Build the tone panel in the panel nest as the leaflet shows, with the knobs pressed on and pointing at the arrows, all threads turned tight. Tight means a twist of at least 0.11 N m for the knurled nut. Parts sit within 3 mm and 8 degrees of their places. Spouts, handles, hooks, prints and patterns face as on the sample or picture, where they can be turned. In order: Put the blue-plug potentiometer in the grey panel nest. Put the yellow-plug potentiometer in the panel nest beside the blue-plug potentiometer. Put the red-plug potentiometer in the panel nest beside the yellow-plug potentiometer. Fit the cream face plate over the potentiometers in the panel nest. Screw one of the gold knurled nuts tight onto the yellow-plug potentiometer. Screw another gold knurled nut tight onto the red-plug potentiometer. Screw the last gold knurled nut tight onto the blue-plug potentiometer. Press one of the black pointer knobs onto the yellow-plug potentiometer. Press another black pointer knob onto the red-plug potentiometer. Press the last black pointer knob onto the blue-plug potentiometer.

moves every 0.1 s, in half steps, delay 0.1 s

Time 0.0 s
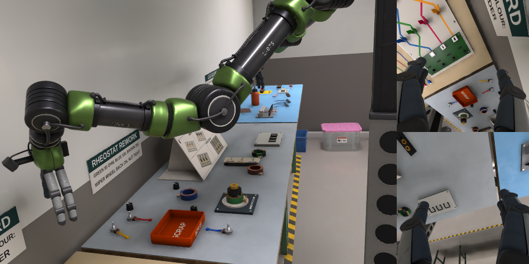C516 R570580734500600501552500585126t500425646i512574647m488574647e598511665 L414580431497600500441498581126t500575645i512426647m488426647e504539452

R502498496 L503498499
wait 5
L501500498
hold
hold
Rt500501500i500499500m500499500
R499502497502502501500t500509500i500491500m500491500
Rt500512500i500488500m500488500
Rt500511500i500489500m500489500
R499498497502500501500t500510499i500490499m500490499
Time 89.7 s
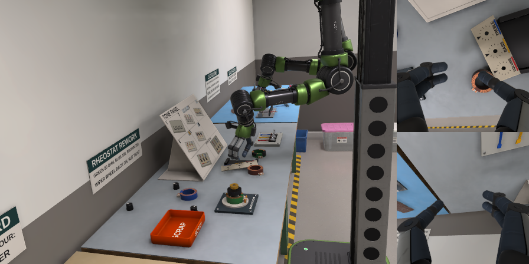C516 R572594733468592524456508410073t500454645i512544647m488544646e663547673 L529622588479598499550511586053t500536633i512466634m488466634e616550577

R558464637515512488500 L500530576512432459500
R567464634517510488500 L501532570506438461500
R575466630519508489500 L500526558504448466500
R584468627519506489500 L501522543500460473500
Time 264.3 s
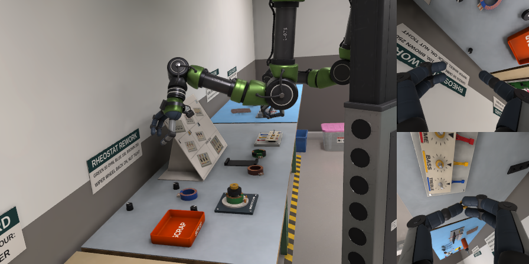C516 R579612695467586538407464503000t500492628i512507630m488510631e644550616 L459581541450587501538523410056t500537634i512464636m488464636e562551541

hold
hold
hold
R504500497504488496500
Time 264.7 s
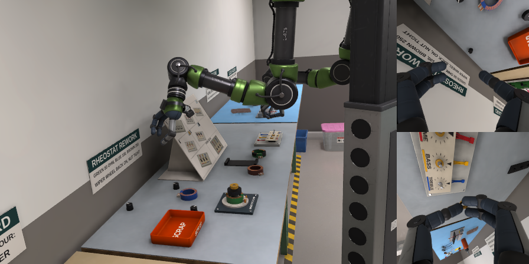C516 R579612695467587538407463503000t500492628i512507631m488510631e644550616 L459581542450587501538523410056t500537634i512464636m488464636e562551541

R505504498508476488500
R507508499514460480500
R508512497518448473500
R509514496522438471500
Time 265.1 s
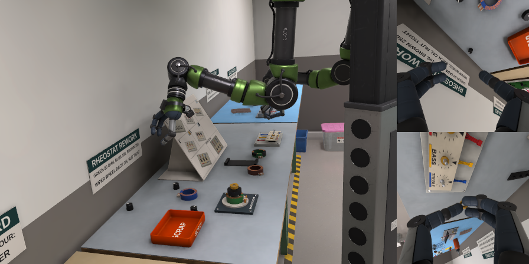C516 R579613695468587538405471487000t500492628i512507631m488510631e645550615 L459581542450587501538523410056t500537634i512464636m488464636e562551541

R511514496523432467500
R511512496525428468500
R511514496523428467500
R510512498523428467500
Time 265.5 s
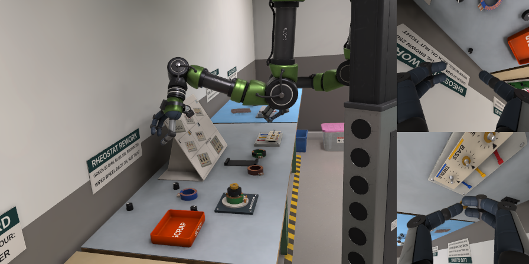C516 R581615695469588537415493447000t500492628i512507631m488510631e648551612 L459581542450587501538523410056t500537634i512464636m488464636e562551541

R510514498522428466500
R510514498519428467500
R510514498515428465500
R509512500511428465500
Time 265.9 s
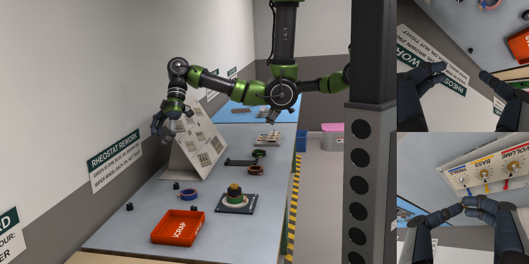C516 R582618694472590534451517415000t500492628i512507631m488510631e654551607 L459581542450587501538523410056t500537634i512464636m488464636e562551541

R510512503506426462500
R507512504498428463500
R506512505492428462500
R504512506485430463500
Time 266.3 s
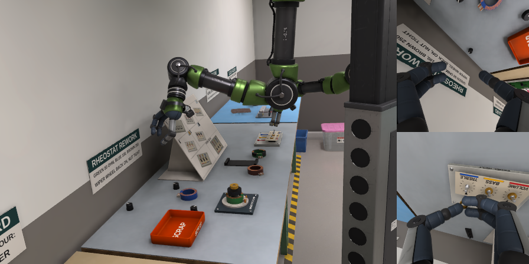C516 R583621695479594526490524403000t500492628i512507631m488510631e655551606 L459581542450587501538523410056t500537634i512464636m488464636e562551541

R503510508482430464500
R504510506479434467500
R504508506479442471500m500496497
R504508504481454479500
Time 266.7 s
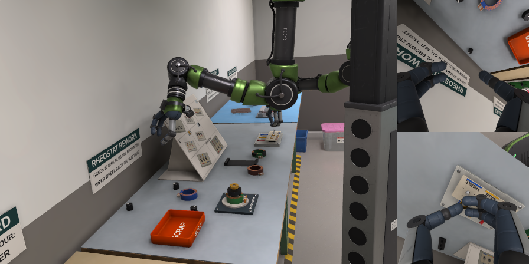C516 R584623696494600507536509407000t500492628i512507631m488510631e650551612 L459581542450587501538523410056t500537634i512464636m488464636e562551541

R503504504485468486500
R503502499490480493500
R503500499
hold
